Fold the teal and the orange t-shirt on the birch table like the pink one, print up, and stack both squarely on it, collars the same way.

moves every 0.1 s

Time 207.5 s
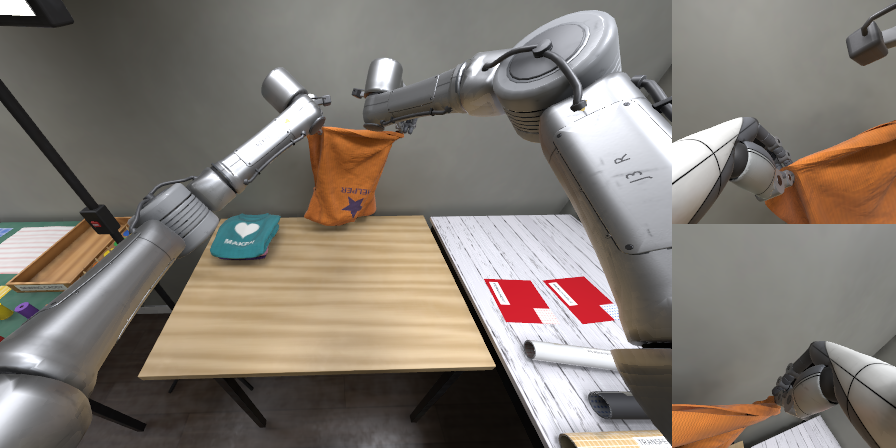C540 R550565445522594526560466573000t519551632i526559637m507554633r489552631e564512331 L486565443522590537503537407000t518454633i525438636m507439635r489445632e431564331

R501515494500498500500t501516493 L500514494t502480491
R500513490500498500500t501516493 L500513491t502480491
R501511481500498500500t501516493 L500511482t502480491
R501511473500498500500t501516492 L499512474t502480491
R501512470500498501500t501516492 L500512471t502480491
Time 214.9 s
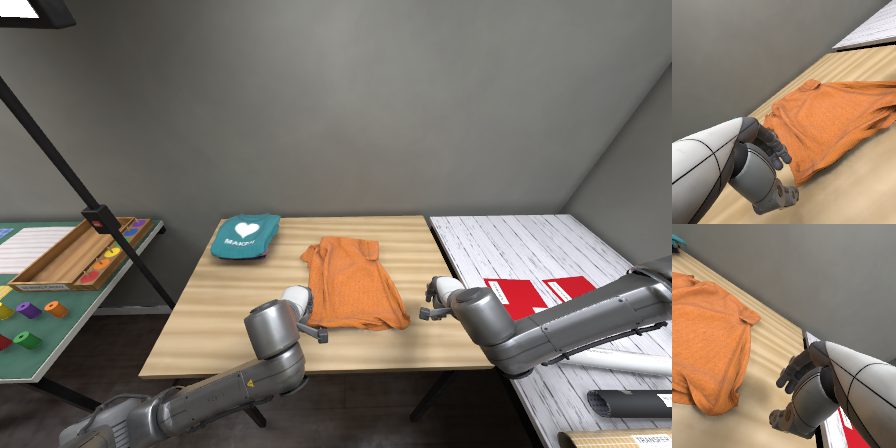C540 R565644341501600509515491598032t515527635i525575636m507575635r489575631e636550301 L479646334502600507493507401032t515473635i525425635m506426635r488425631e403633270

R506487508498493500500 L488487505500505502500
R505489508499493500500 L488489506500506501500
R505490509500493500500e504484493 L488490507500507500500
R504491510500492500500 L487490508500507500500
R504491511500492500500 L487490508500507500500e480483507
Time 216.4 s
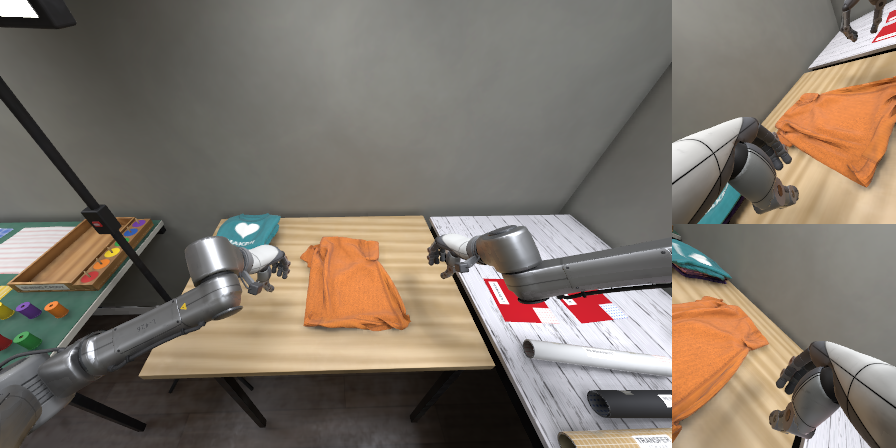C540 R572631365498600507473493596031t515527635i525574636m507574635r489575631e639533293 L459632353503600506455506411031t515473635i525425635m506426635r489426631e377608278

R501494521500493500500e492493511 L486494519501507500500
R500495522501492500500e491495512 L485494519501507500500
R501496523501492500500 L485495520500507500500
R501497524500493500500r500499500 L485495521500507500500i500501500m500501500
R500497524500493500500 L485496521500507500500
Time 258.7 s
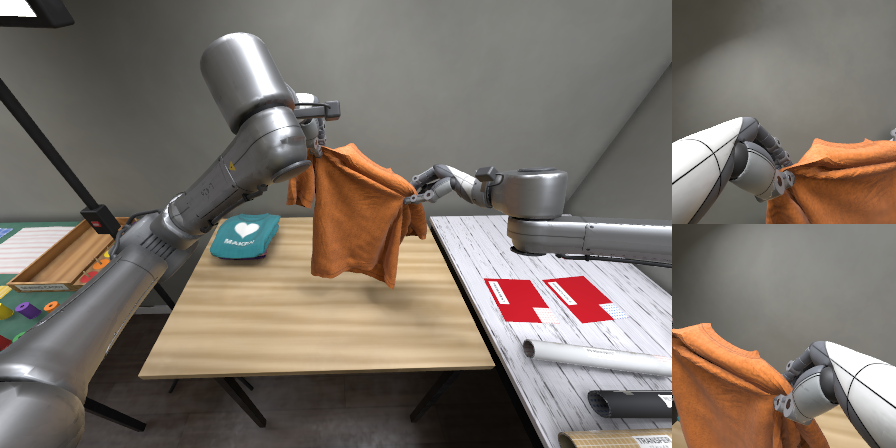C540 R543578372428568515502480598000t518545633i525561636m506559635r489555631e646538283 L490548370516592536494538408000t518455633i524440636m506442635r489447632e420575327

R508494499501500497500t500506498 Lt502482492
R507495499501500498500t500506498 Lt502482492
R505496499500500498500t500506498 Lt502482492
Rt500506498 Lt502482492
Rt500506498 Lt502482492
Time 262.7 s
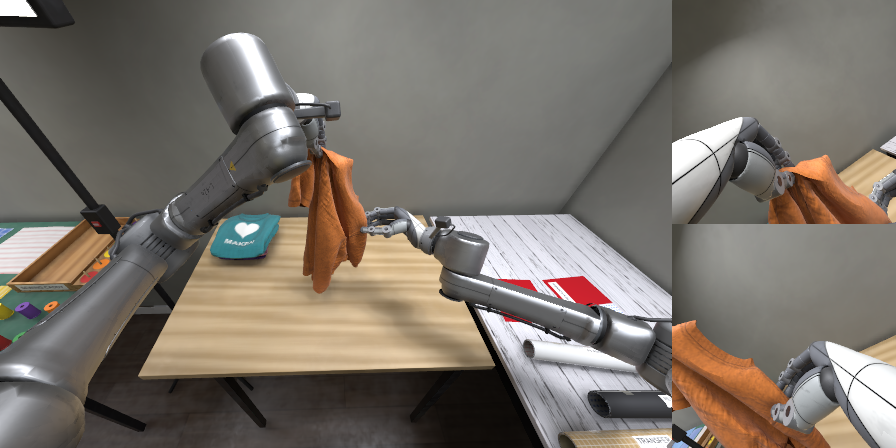C540 R519599371403524507507500600019t516533634i525568635m506568635r489569631e633594287 L490548370516592536494538407000t518455633i524440636m506442635r489447632e420575327

R501499499t499496500i500504500m500504500r500504500 Lt502482492
R501499499i500502500 Lt502482492
R501499498t499495500i500505500m500505500r500505500 Lt502482492
Rt499493500i500508500m500507500r500507500 Lt502482492
Rt499492500i500508500m500508500r500508500 Lt502482492
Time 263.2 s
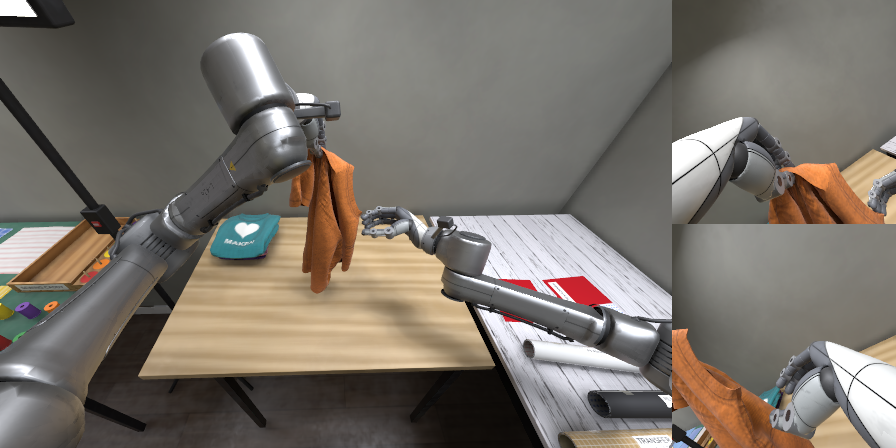C540 R520599371403524507507500600033t515526634i525576635m506576635r489576631e633594286 L490548370516592536494538408000t518455633i524440636m506442635r489447632e420575327

Lt502482492
Lt502482492
Ri500501500 Lt502482492
Lt502482492
R499499499 Lt502482492
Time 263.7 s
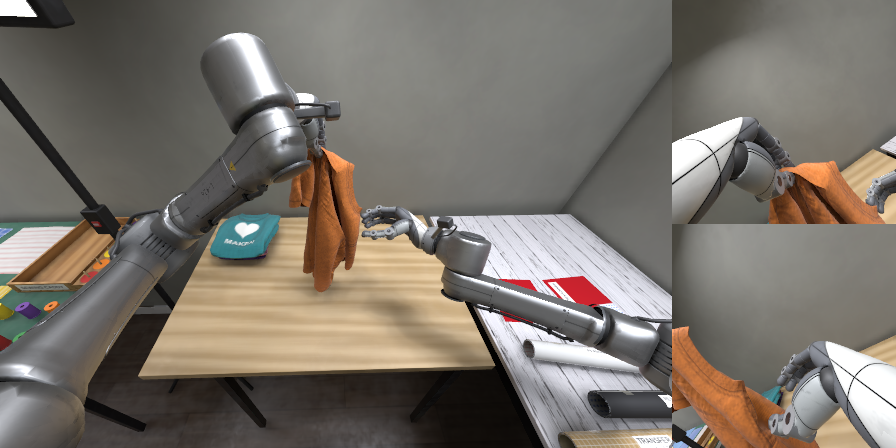C540 R520599371403524507507500600041t514522634i525579635m506579635r489580631e633594286 L490548370516592536494538408000t518455633i524440636m506442635r489447632e420575327

Lt502482492
Lt502482492
Lt502482492
Lt502482492
Lt502482492
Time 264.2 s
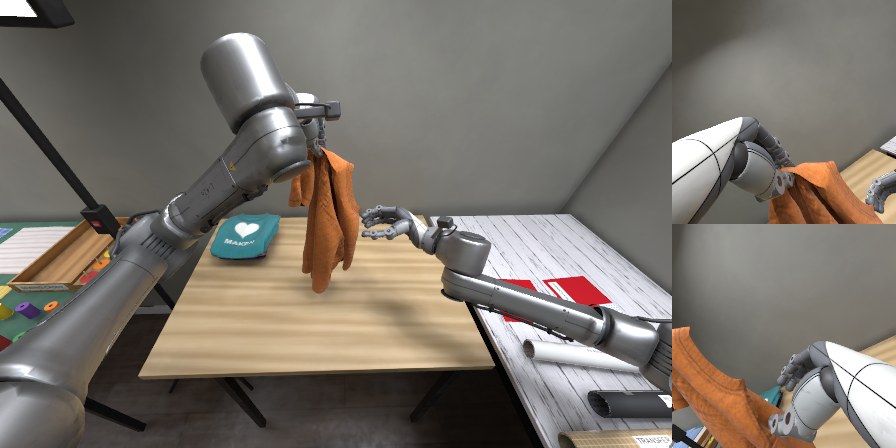C540 R520599371403524507507500600041t514522634i525580635m506579635r489580631e633594286 L490548370516592536494538408000t518455633i524440636m506442635r489447632e420575327

Lt502482492
Lt502482492
Lt502482492
Lt502482492
Lt502482492
Lt502482492
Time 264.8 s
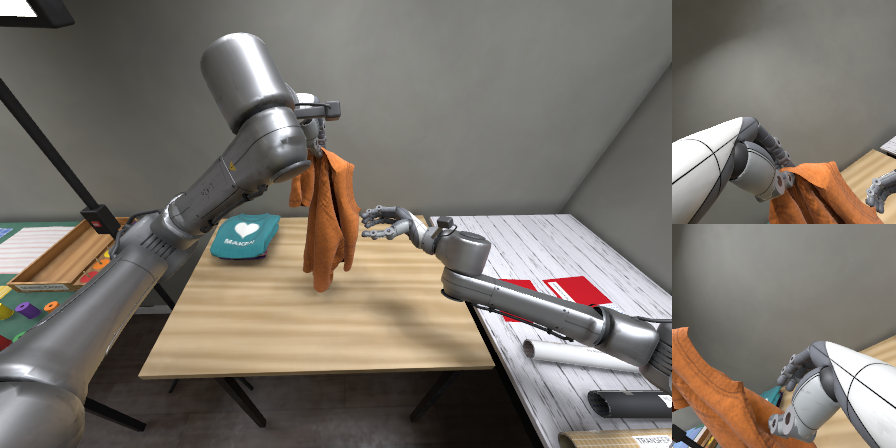C540 R520599371403524507507500600041t514522634i525580635m506579635r489580631e633594286 L490548370516592536494538408000t518455633i524440636m506442635r489447632e420575327

Lt502482492
Lt502482492
Lt502482492
Lt502482492
Lt502482492
Lt502482492
Lt502482492
Lt502482492
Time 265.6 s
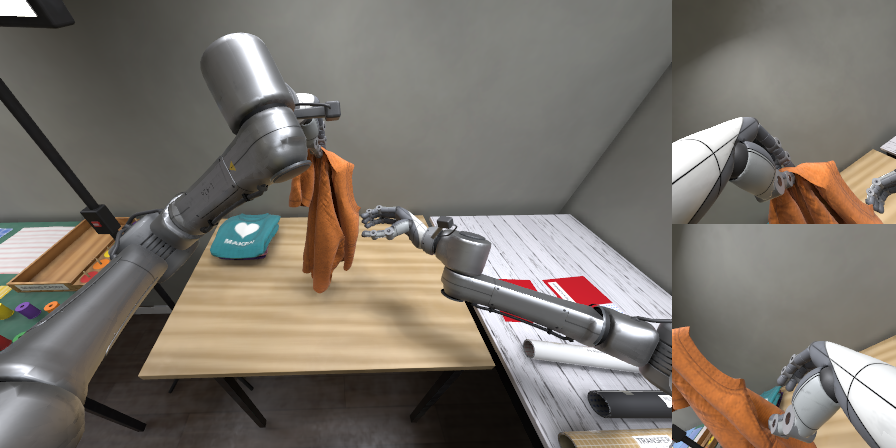C540 R520599371403524507507500600041t514522634i525580635m506579635r489580631e633594286 L490548370516592536494538408000t518455633i524440636m506442635r489447632e420575327

Lt502482492
Lt502482492
Lt502482492
R499499498t500499500m500501500r500501500 Lt502482492
R499499493500499500500 Lt502482492
R499498488500499501500t500499500i500501500m500501500r500501500 Lt502482492
R499498485t500499500 Lt502482492
R498498485500499502500t500498500i500502500m500501500r500501500 Lt502482492
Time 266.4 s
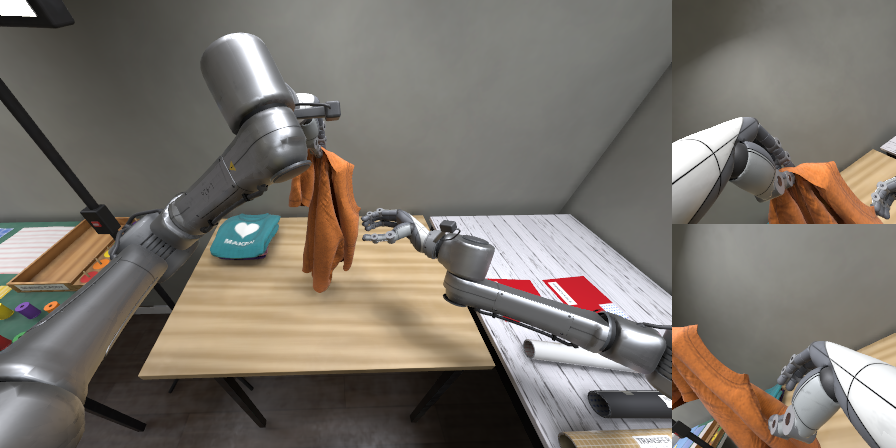C540 R520598367403523506506500600043t514521634i525580635m507581635r489581631e634594283 L490548370516592536494538407000t518455633i524440636m506442635r489447632e420575327

R496499487500499502500m500501500r500501500 Lt502482492
R494499490500499502500t500499500 Lt502482492
R491500493 Lt502482492
R488500495 Lt502482492
R485500497 Lt502482492
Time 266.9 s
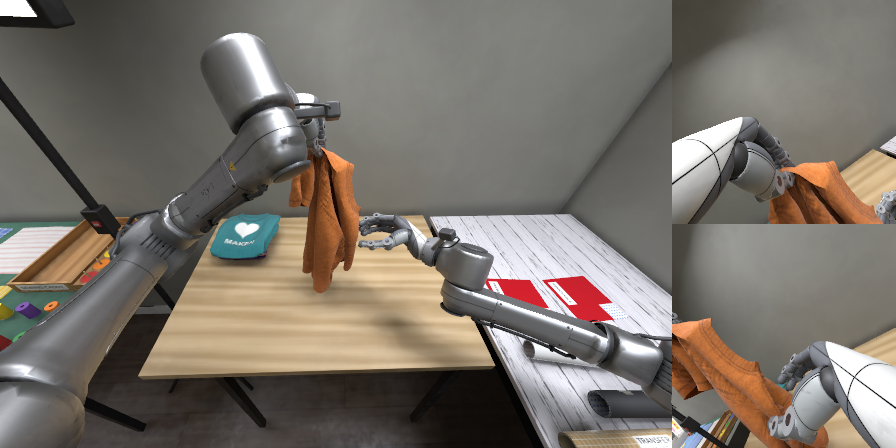C540 R516599362402520505505500600046t514520634i525582635m507581635r489582631e633598282 L490548370516592536494538407000t518455633i524440636m506442635r489447632e420575327

R484501498 Lt502482492
R485501498 Lt502482492
R488500498e493503508 Lt502482492
R493499498e496500506 Lt502482492
Re498499503 Lt502482492
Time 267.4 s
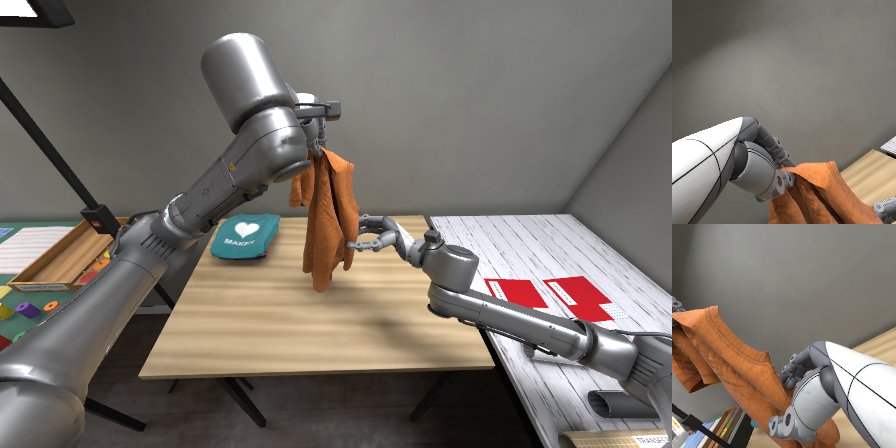C540 R510599362402520505505500600046t514520634i525582635m507581635r489582631e629601285 L490548370516592536494538407000t518455633i524440636m506442635r489447632e420575327

Lt502482492
Lt502482492
R499500499t500502500i500498500m500498500r500498500 Lt502482492
Rt500503500i500499500m500499500 Lt502482492
Rt501511498i500495499m500497499r500498500 Lt502482492
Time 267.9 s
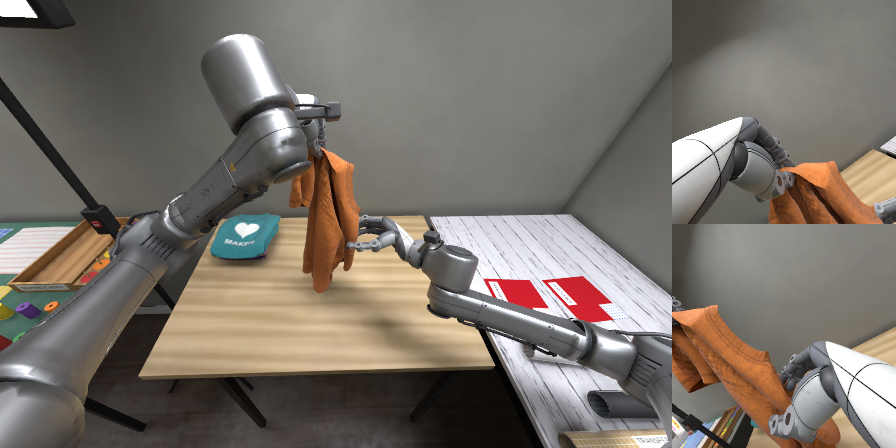C540 R510600362402520505505500600042t514522634i525580635m507580635r489580631e629601285 L490548370516592536494538408000t518455633i524440636m506442635r489447632e420575327

Rt500501500i500500501m500499500 Lt502482492
Rt500505500i500497500m500497500r500496500 Lt502482492
R499499498t500498501i500500501m500499500r500498500 Lt502482492
Ri500498500r500498500 Lt502482492
Rt500508498i500494499m500497499 Lt502482492
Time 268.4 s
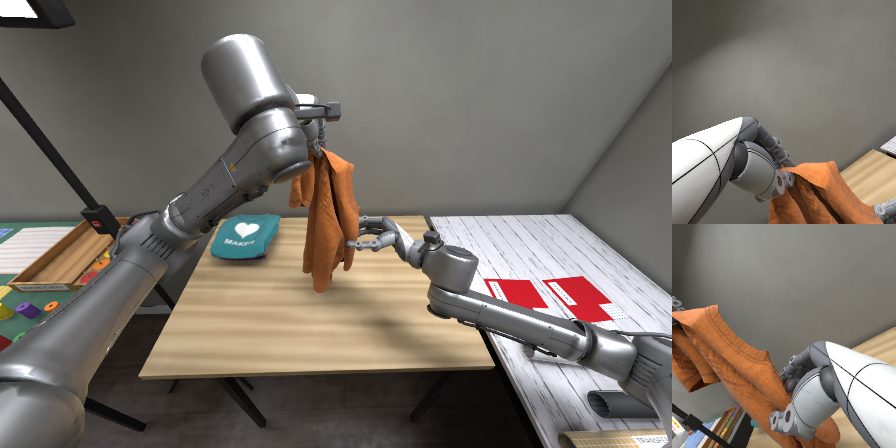C540 R510600362402520505505500600036t514526634i525577636m506578635r489577631e629601285 L490548370516592536494538408000t518455633i524440636m506442635r489447632e420575327

Rt500501500i500497499m500499500r500498500 Lt502482492
Rt500501500i500497500m500496500r500497500 Lt502482492
Rt500503500i500498500m500499500 Lt502482492
Rt500499500i500500501 Lt502482492
Rt500501500i500498500m500497500r500497500 Lt502482492
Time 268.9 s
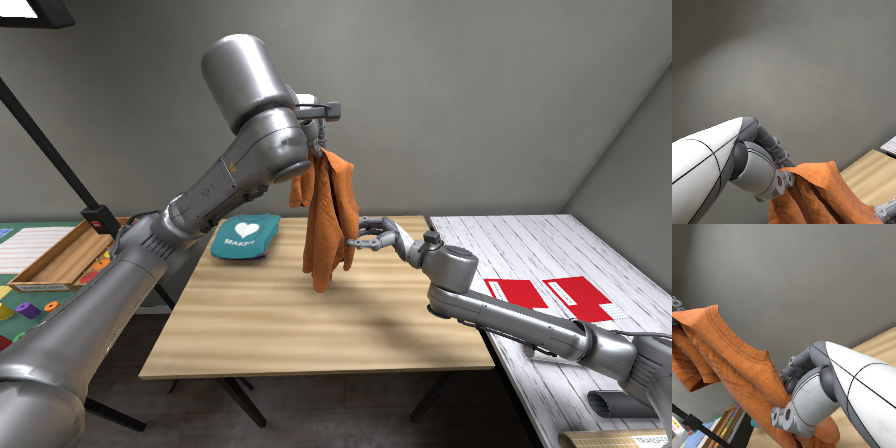C540 R510600362402520505505500600028t515530634i525573636m506575635r489574631e629601285 L490548370516592536494538408000t518455633i524440636m506442635r489447632e420575327

R499499498t500501501i500497500r500497500 Lt502482492
Rm500496501 Lt502482492
Rt500504499i500496499m500499500 Lt502482492
Rt501511497i499492498m500497499r500497500 Lt502482492
Rt500502500i500498500m500497500 Lt502482492
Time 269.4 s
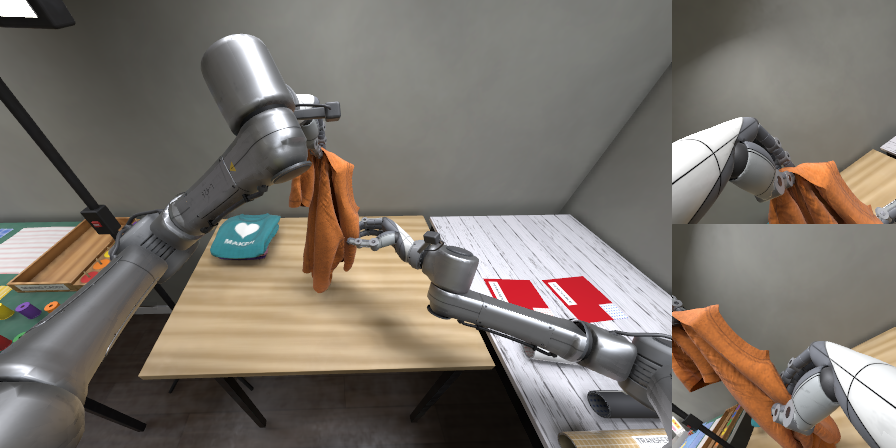C540 R510600362402520505505500600014t517537633i524565634m506570635r489570631e629602285 L490548370516592536494538408000t518455633i524440636m506442635r489447632e420575327

Rt500501500m500499500r500495500 Lt502482492
Rt500508497i500497499m500497499r500495500 Lt502482492
Rt502519494i499490497m500494498r500496500 Lt502482492
Rt501516494 Lt502482492
Rt500510497i499494498r500499500 Lt502482492
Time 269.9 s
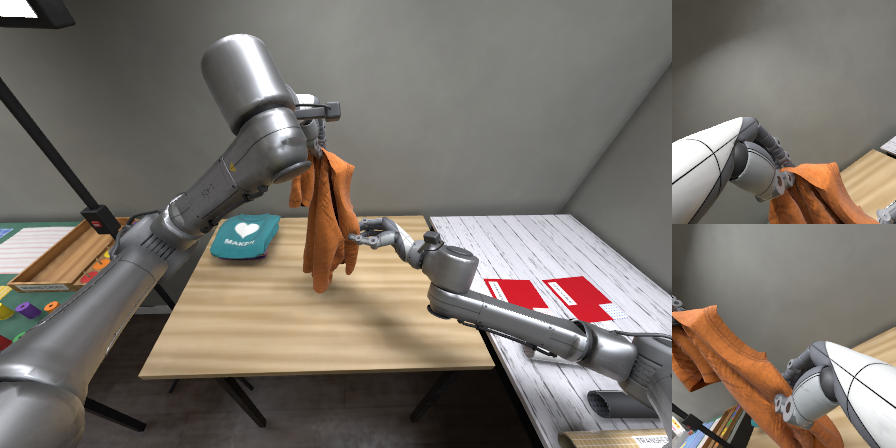C540 R510600362402520505505500600000t518547630i524562634m506563633r489564631e629602285 L490548370516592536494538408000t518455633i524440636m506442635r489447632e420575327

R499499498t500509497i499493498m500497500r500498500 Lt502482492
Rt500509497 Lt502482492
Rt500510496i499491497m500497499r500497500 Lt502482492
Rt500511496i499490497m500497499 Lt502482492
R498499498t500511496m500497499r500498500 Lt502482492
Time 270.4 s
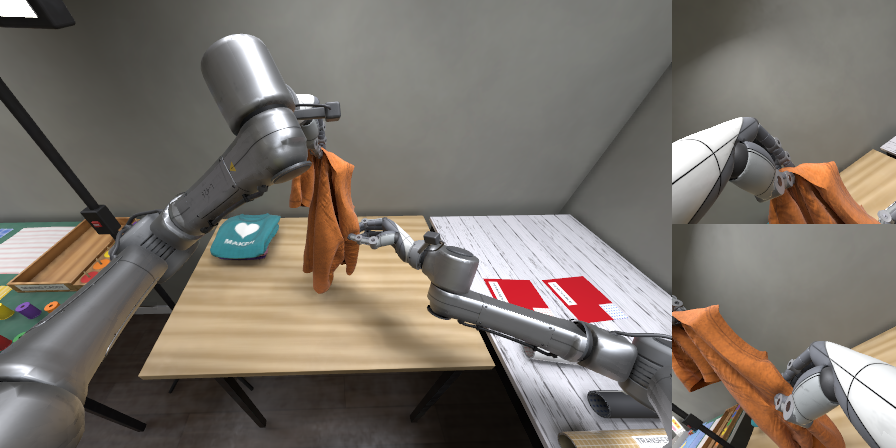C540 R510600361402520505505500600000t518548631i525562634m507562634r489561631e629602285 L490548370516592536494538408000t518455633i524440636m506442635r489447632e420575327

Rt500511495m500497499 Lt502482492
Rt500512495i498489496m500496499r500498500 Lt502482492
Rt500512495 Lt502482492
Rt500512495 Lt502482492
Rt500512495 Lt502482492
Rt500512495 Lt502482492
Rt500512495 Lt502482492
Rt500512495 Lt502482492
Rt500512495i499488496 Lt502482492
R501498499501500499500t500512495 Lt502482492
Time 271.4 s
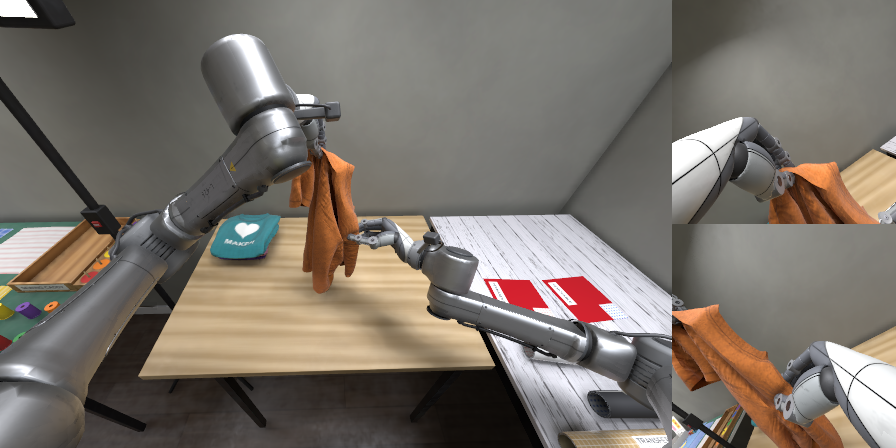C540 R510600361402520505505500600000t518548631i525562635m507561634r489558631e629602285 L490548370516592536494538408000t518455633i524440636m506442635r489447632e420575327

R507496499502500497500t500513495m499496499r500499500 L499500497t502482492
R514494499503500495500t501513495 L500501496501500500500t502482492e493498499
R517493499503500494500t501513495 L500501496t502482492e489495499
R518492499503500493500t501513494m500496498r500499500 L499501496501500500500t502482492e489495499
R518491499504500492500t501514494i498488495 L499501496501500499500t502482492e489497498
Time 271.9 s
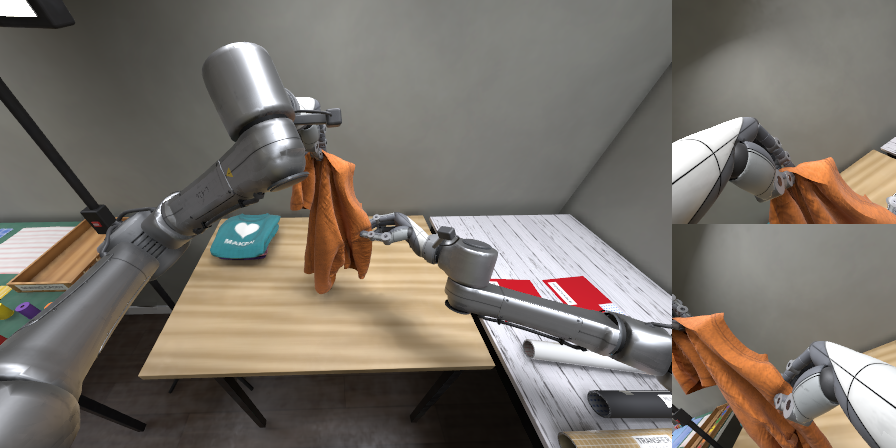C540 R518597361405530506505494600000t518548631i525562635m506560634r489557631e636592284 L491549369516591538494539408000t518455633i524440636m506442635r489447632e416574327

R518490499504499492500t501514494 L499502496502500499500t502482492e490496498
R519490499504499492500t501513494 L500502495t502482492e489496498
R520489500504500491500t501513494 L500502495501501500500t502482492e491497498
R521486500505500490500t501513494 L500502495502501500500t502482492
R521485499506500489500t501513494 L499503495502500499500t502482492
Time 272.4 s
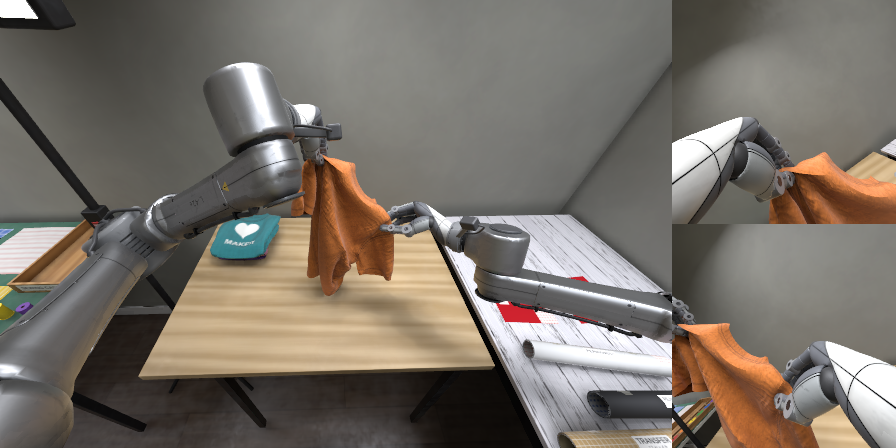C540 R529592362410544509503486599000t518548631i526561635m506560634r489557631e644574281 L491551367517590540494542409000t518455633i524440636m506442635r489447632e412572326

R521485498506500489500t501513494 L499503494502500499500t502482492
R521483498506501489500t501513495i497488496 L500503494502500499500t502482492
R520482498507501489500t501513495 L500504494t502482493
R520481498507501488500t501513494 L500504494502500500500t502482493
R518480498507501488500t501514494i498487495m500495498r500499500 L500504494503500500500t502482492
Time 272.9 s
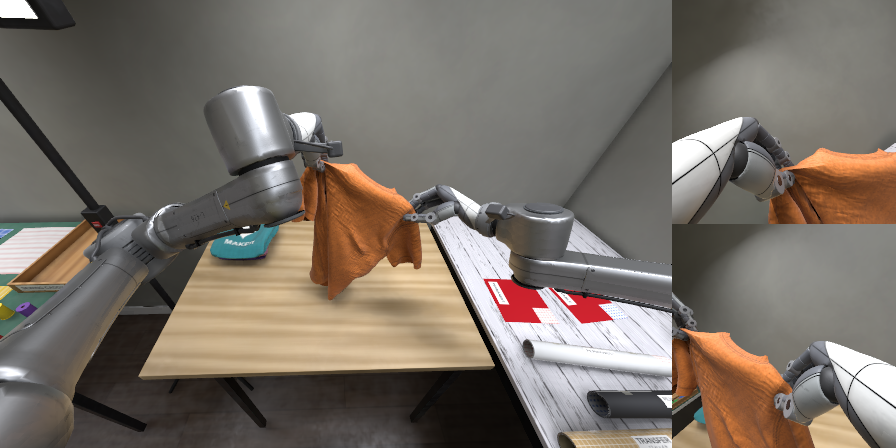C540 R542583362423562518500472596000t518548632i525561635m506560634r489557631e649554275 L492554365518588544494546411000t518455633i524440636m506442635r489447632e412575325

R516479498507502489500t501514494 L500503494502500499500t502482492
R513479497507502489500t501514494 L499503494502500499500t502482492
R511479497507502489500t501514494 L500504494t502482492
R508480498506502490500t501514494e500475494 L500503495502500500500t502482492
R507481498506502490500t501514494e499478495 L500503495502500499500t502482492
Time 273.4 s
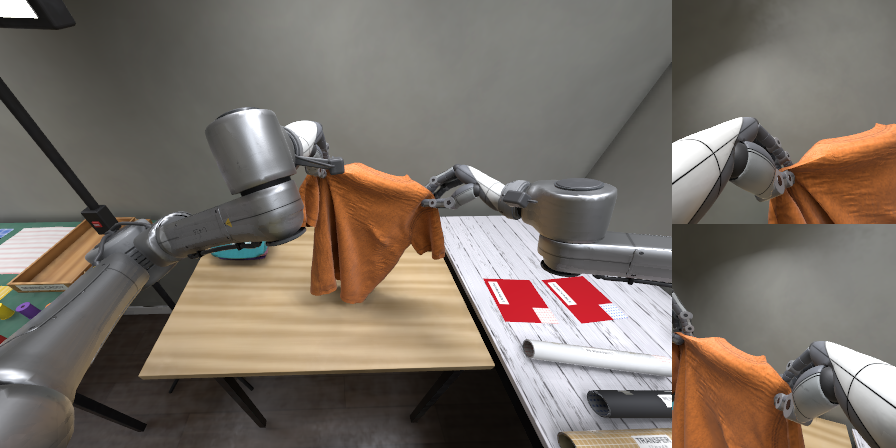C540 R549574362436572528497461592000t518548632i525561635m506560634r489556631e651538270 L492556363519586547495549413000t518455633i524440636m506442635r489447632e411578324

R505481498506502491500t501514494e499484496 L499503495502500499500t502482492
R504482498506503492500t501514494e499487497 L499502495t502482492
R503483498506503492500t501514494 L499502496501500500500t502482492
R503484498505503493500t501514494 L500502496502500500500t502482492
R501485498504502494500t501514494 L500502496t502482492
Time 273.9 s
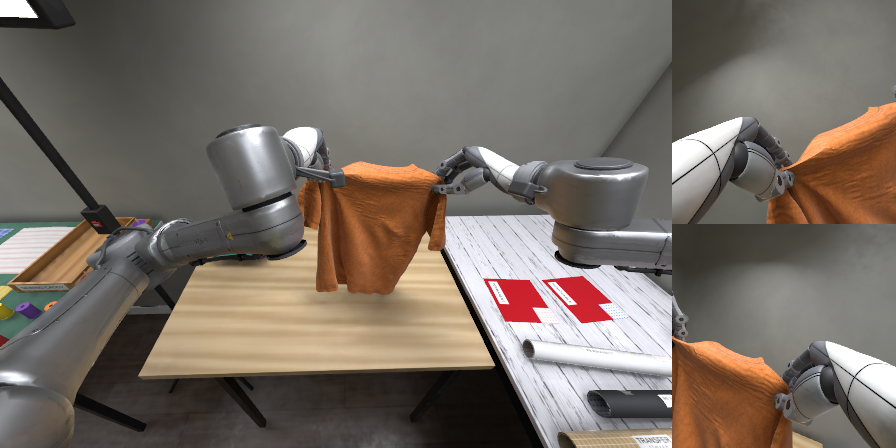C540 R553565362450577539495452588000t518548632i526561635m506560634r489556631e650530267 L493557361519585550495551414000t518455633i524439636m506442635r489447632e411580323

R501486498504502494500t501514494 L499502496501500499500t502482492
R500486498504502494500t501514494 L499502496501500499500t502482492
R499487498504502495500t501514494 L499501496t502482492
R499493499502501497500t501514494 Lt502482492
R499497499501500499500t501514494 Lt502482492
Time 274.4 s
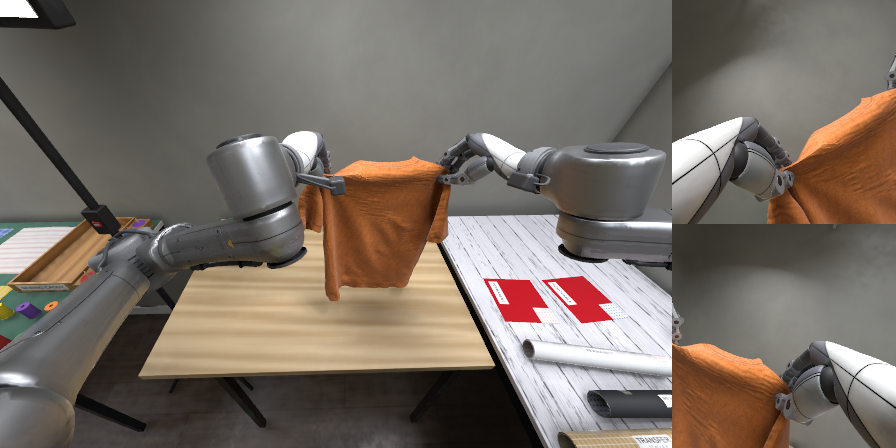C540 R554559362458579545493447585000t518548632i526561635m506560634r489556631e650528267 L493558360520584551496553415000t518454633i524439636m506442635r489447632e411581323

Rt501514494 L499499499t502482492
Rt501514494 Lt502482492
R499499498t501514494 Lt502482492
Rt501514494 Lt502482492
Rt501514494 Lt502482492
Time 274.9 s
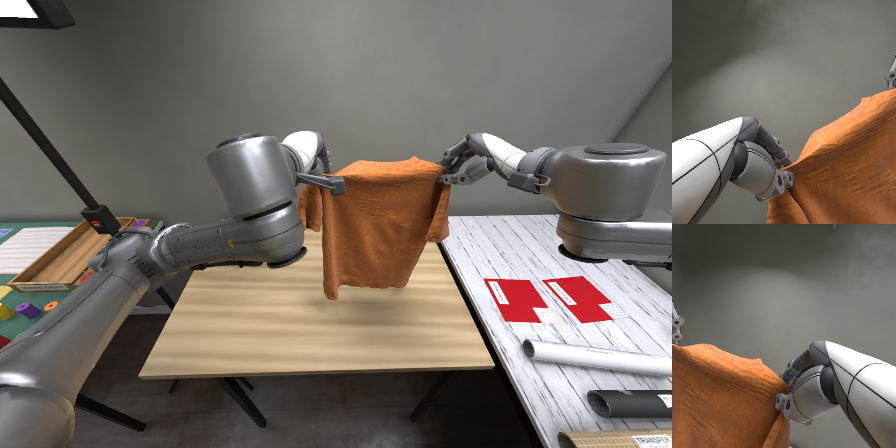C540 R554559362458578546493447584000t518548632i526561635m506560634r489556631e650528267 L493558360520584551496552415000t518454633i524439636m506442635r489447632e411581323

R499499498t501514494 L498500499t502482492
Rt501514494 Lt502482492
Rt501514494 Lt502482492
Rt501514494 Lt502482492
Rt501514494 Lt502482492
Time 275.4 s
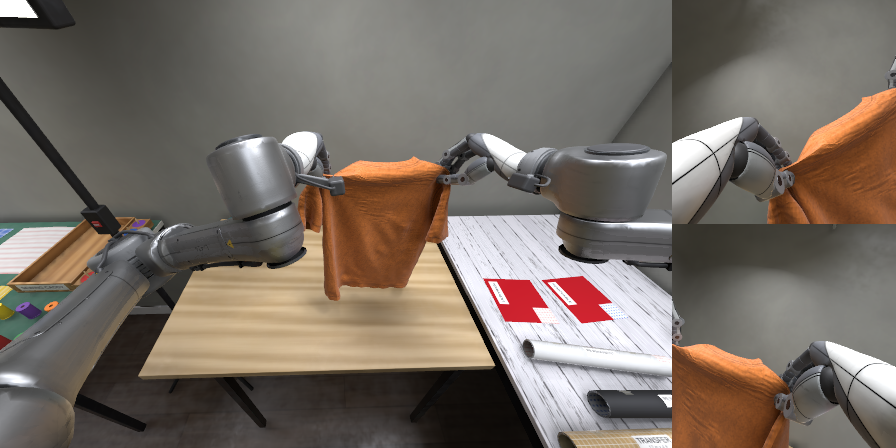C540 R554559362458578546493447584000t518548632i526561635m506560634r489556631e650528267 L493559360520584551496552415000t518454633i524439636m506442635r489447632e411581323

Rt501514494 Lt502482492
Rt501514494 Lt502482492
Rt501514494 Lt502482492
Rt501514494 Lt502482492
Rt501514494 Lt502482492
Rt501514494 Lt502482492
Rt501514494 Lt502482492
Rt501514494 Lt502482492
Rt501514494 Lt502482492 B499500500
Rt501514494 Lt502482492 B492498500
Rt501514494 Lt502482492 B480496500
Rt501514494 L500497495501500500500t502482492 B466493500
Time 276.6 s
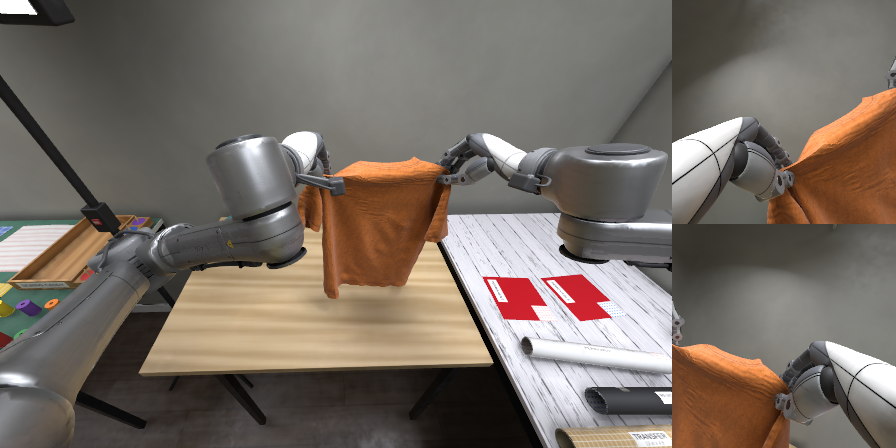C540 R554559361458579545493447585000t518548632i526561635m506560634r489556631e650528265 L493559359520584550496552415000t518454633i524439636m506442635r489447632e411581320

R500496492t501514494 Lt502482492 B455491499
Rt501514494 Lt502482492 B447489499
Rt501514494 Lt502482492 B442488499
Rt501514494 Lt502482492 B441487500
Rt501514494 Lt502482492 B443488500
